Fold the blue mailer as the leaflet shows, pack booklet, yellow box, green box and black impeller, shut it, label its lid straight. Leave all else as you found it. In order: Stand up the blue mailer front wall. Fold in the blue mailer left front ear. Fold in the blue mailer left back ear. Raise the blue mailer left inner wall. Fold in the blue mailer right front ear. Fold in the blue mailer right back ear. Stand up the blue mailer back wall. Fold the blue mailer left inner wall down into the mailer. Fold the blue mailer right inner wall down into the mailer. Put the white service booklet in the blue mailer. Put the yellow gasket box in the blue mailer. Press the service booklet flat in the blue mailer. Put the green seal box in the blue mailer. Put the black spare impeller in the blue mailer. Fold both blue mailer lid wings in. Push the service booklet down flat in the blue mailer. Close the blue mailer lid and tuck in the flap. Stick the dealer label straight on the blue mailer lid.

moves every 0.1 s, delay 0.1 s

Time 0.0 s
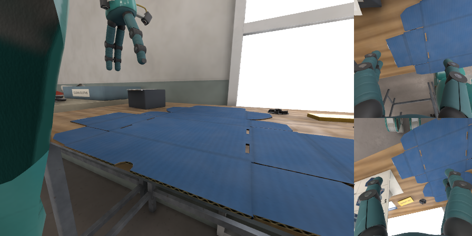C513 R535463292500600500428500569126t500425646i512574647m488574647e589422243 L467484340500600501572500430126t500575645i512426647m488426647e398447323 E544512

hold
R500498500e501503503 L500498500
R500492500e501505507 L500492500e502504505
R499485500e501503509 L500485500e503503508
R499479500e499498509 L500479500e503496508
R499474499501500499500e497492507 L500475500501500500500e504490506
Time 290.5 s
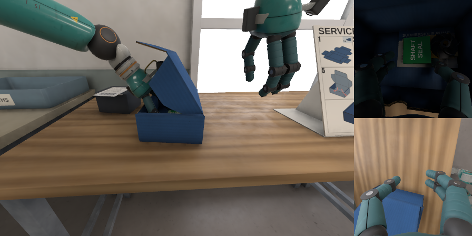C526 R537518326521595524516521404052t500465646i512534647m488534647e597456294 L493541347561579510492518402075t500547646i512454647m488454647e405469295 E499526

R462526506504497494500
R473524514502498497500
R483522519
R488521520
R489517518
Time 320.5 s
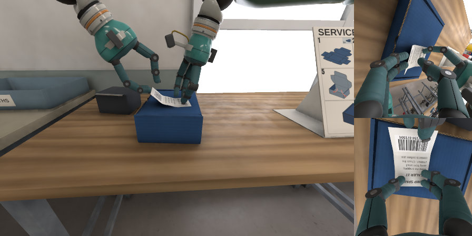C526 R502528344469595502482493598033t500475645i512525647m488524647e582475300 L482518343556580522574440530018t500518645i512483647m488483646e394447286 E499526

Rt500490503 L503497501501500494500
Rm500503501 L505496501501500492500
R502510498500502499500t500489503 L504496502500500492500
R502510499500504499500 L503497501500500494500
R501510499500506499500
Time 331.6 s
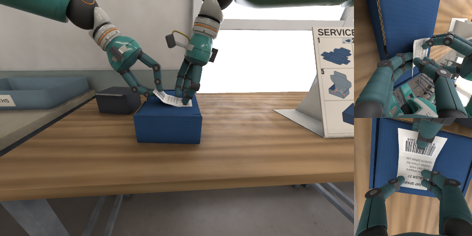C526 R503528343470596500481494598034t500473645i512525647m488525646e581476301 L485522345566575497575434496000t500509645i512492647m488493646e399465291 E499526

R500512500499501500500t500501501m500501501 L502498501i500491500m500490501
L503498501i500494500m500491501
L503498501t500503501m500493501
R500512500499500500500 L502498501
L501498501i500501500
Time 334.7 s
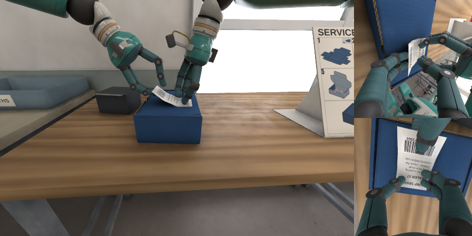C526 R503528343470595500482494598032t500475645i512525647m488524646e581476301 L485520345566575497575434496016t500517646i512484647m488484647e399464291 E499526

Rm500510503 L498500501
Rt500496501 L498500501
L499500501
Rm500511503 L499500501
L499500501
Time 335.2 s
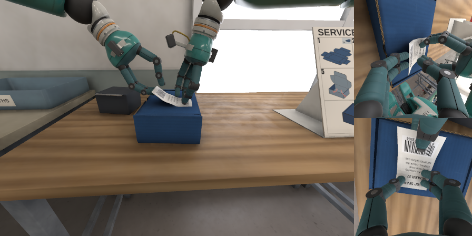C526 R503528343470595500482494598032t500475645i512525647m488524646e581476301 L484520345566575497575434496016t500517646i512484647m488484647e398464291 E499526

Rt500496501 L499500501
Rt500495501
Rm500512503
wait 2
L497500502t500502500i500498500m500498500
Rm500513503 L494498502t500504500i500496500m500496500
L490496502t500505500i500496500m500495500
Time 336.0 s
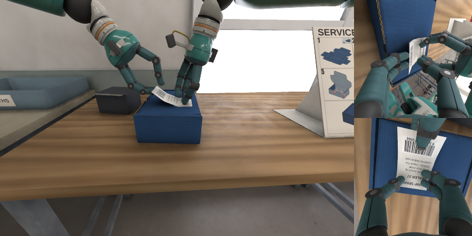C526 R503528343470595500482495598033t500474645i512525647m488524646e581476301 L483519345566575497575434496018t500518646i512483647m488483647e397463290 E499526

R501510500 L486494501i500497500
R500508500499499499500 L481491500t500504500i500495500m500495500
R500504500t500496501 L477489500t500503500i500496500
R497501501m500513503 L474487499t500505500i500494500m500495500
R493498501500500500500m500511503 L472486499i500497500m500497500
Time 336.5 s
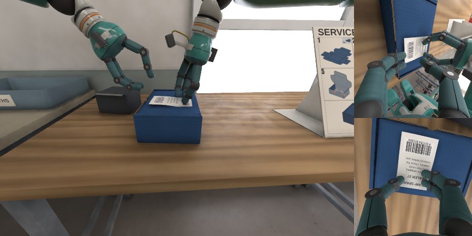C526 R503528343471596499481495598038t500471646i512525647m488528647e581475301 L473514345566575497575434496030t500524646i512477647m488477647e391461286 E499526

R488498501t500502500m500507502 L472486498t500506500i500495500m500495500e487491489
R485498501t500503499m500497499 L473486498i500496500e487490487
R484502501t500503499m500490497 L477488498
R486505501t500502499m500489497 L481491498
R491509500 L488495499
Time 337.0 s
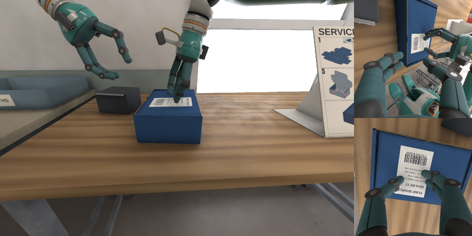C526 R496527344471596499481495598038t500473645i512525647m488530648e574476302 L460507344566575497575434496042t500530646i512471647m488471647e385457280 E499526

R495510500t500501500
R497510499m500498500 L499500500
R498511499
hold
R498510499t500500501
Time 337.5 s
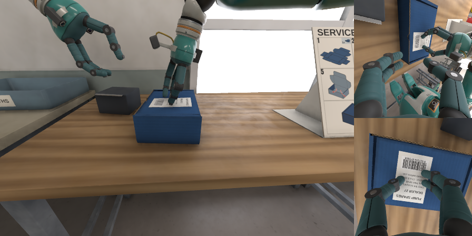C526 R494529344471596500481494598034t500474645i512525647m488526646e573476303 L457506343566575497575434496042t500531646i512471647m488471647e384457279 E499526

R497506499m500498501
R495502499
R488499500 L500500501
R482497500
R481500500
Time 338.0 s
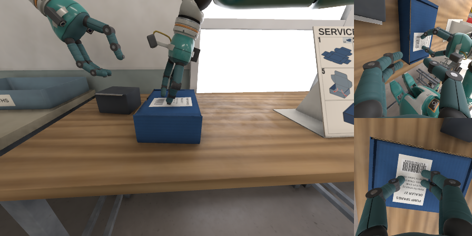C526 R491528344471596499481495598033t500474646i512525647m488524647e569476303 L457506343566575497575434496042t500531646i512471647m488471647e384456279 E499526

R484505501m500501500
R490509501
R495510500
R498511500
R498511500m500503501
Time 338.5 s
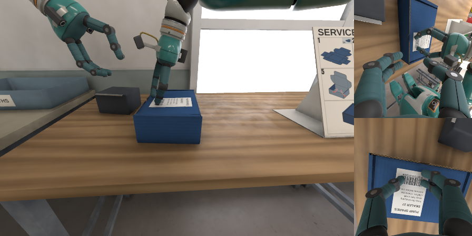C526 R485529344471596500481495598033t500474645i512525647m488523646e564476304 L457505343566575497575434496042t500531646i512471647m488471647e384457279 E499526

hold
hold
Rm500504501
hold
hold
R498511500m500504502
Rm500505502
L499500502
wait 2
Rm500506503
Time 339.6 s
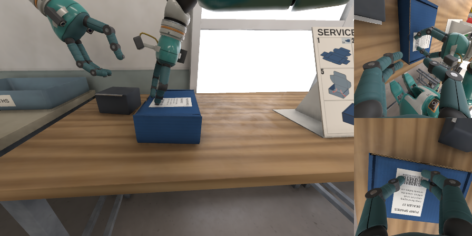C526 R485529344471596500481495598033t500474645i512525647m488523646e564476304 L457505344566575497575434496042t500531646i512471647m488471647e384457280 E499526

hold
Rt500499501
R498508500m500507503
R498505500 L499501501
R498500504501500501500m500508503
R499496509502500501500
R500497514503500500500
R500501515503500500500t500501500m500499499
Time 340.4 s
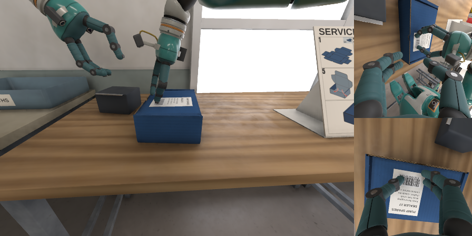C526 R484527348471596502481492598037t500473646i512525647m488531649e563475304 L457505344566575497575434496042t500531646i512471647m488471647e384456279 E499526

R500506510502500500500m500495498
R501508505e500500500
R501508502501500500500
R501509501t500501499m500498499
hold
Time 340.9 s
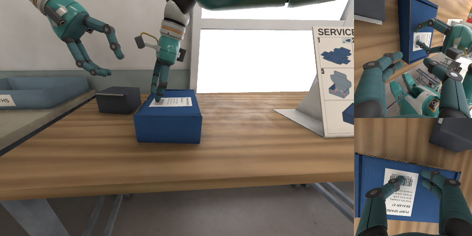C526 R484528350471596504481490598035t500474645i512525647m488526647e561475304 L457505344566575497575434496042t500531646i512471647m488471647e384457279 E499526

R502507502
R503503502
R506499502t500501501
R513496501
R518495499t500500501
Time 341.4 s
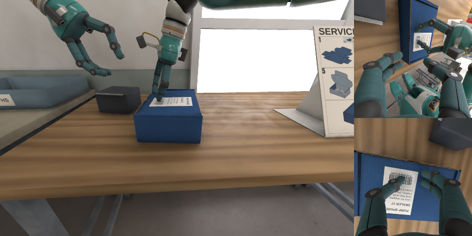C526 R487527350471596504481490598033t500474645i512525647m488525646e564474304 L457505344566575497575434496042t500531646i512471647m488471647e384456279 E499526

R519499498
R516505499
R510508500
R505508500
Rt500499500
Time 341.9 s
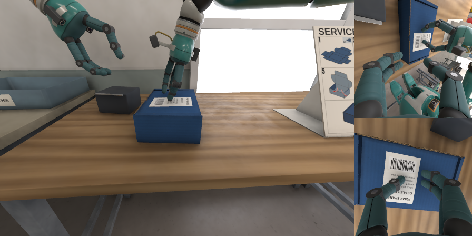C526 R493528350470595505481489598032t500476645i512525647m488525646e571475303 L457505344566575497575434496042t500531646i512471647m488471647e384456279 E499526

R503508501
Rt500497501
R503505501
R506501501t500496501
R510498501
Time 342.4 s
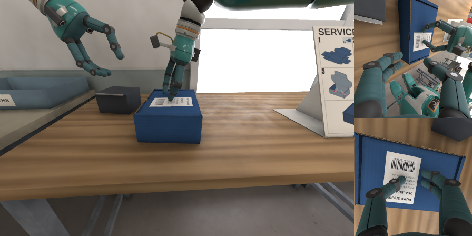C526 R494528350471596504481490598033t500475645i512525647m488525646e571475303 L457505344566575497575434496042t500531646i512471647m488471647e384457279 E499526

R515496500t500496501
R519496499t500498501
R518501499t500501500
R513506499
R507508500
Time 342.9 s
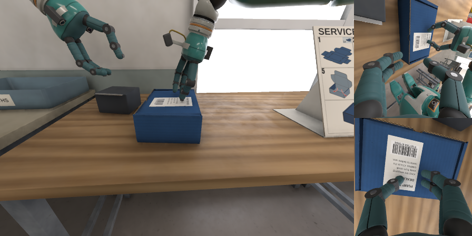C526 R502527350471595505481489598035t500473646i512525647m488525646e578475301 L457505344566575497575434496042t500531646i512471647m488471647e384456279 E499526

R504509500t500501500
hold
hold
R502506502
R503503502t500496501i500503500m500503500
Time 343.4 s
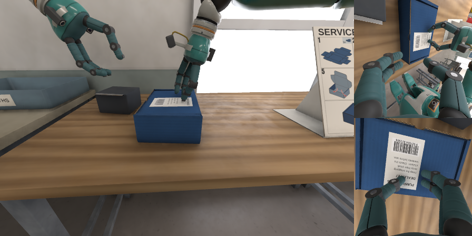C526 R503528350470595504481490598033t500475645i512525647m488525646e579476301 L457505344566575497575434496042t500531646i512471647m488471647e384457279 E499526

R505496501500500500500t500495501
R507487499500500501500t500493501i500504500m500504500e510491497
R508478496501500503500t500494501i500504500m500504500
R511474493500500505500t500496500i500504500m500504500
R512476492499499505500t500497500i500504500m500504500
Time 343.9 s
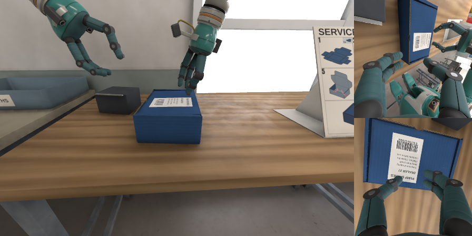C526 R507520348467594504482489598045t500468646i512530647m488530647e585472300 L457505344566575497575434496042t500531646i512471647m488471647e384457279 E499526

R512476493499499505500t500497500i500504500m500504500
R512476493499500505500t500496500i500505500m500505500
R513475493499500505500
R512475493499500505500t500496500i500505500m500505500
R511477494499500505500
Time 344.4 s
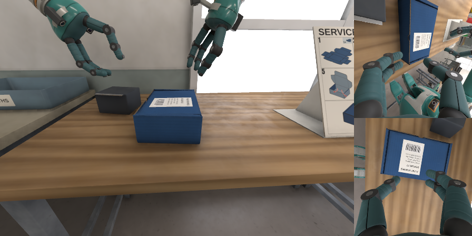C526 R513506344458591503483489598055t500463646i512536647m488536646e594469296 L457505344566575497575434496042t500531646i512471647m488471647e384457279 E499526

R509483495
R505490497499500502500
R502495499
hold
hold
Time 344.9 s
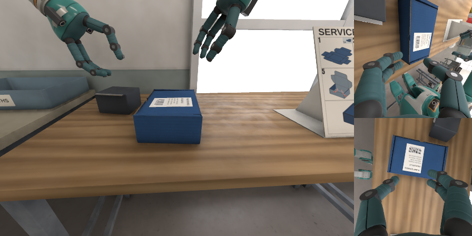C526 R516501343455589502483489598059t500461646i512538647m488538646e597467294 L457506344566575497575434496042t500531646i512471647m488471647e384457279 E499526

hold
hold
hold
hold
hold
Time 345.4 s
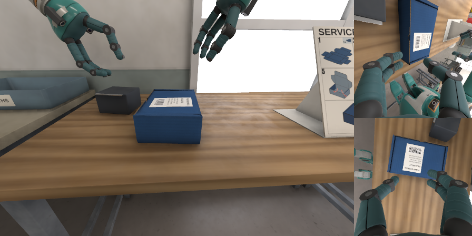C526 R516501343455589502483490598059t500461646i512538647m488538646e597467294 L457506344566575497575434496042t500531646i512471647m488471647e384457279 E499526

hold
hold
hold
hold
hold
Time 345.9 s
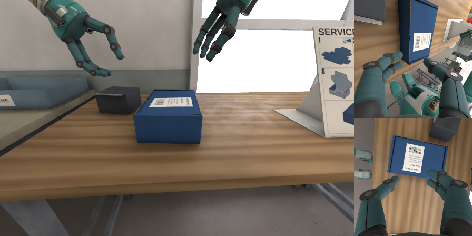C526 R516501343455589502483489598059t500461646i512538647m488538646e597467294 L457506344566575497575434496042t500531646i512471647m488471647e384457279 E499526

done
